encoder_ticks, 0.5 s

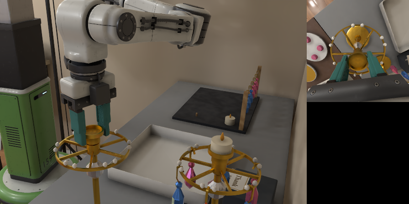R joints 31 83 80 81 -81 -98 -81, 492 -518 1062, 0 0 -100, 49 87 0, 46. Torso joints 484. Base. Camera 758 -1019 1367, -24 89 -39, 96 27 1
2397,2988,2959,2964,1128,928,1129,46,484,0,0,2048

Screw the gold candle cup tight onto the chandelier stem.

2393,3014,2989,2965,1096,954,1835,40,482,0,0,2048
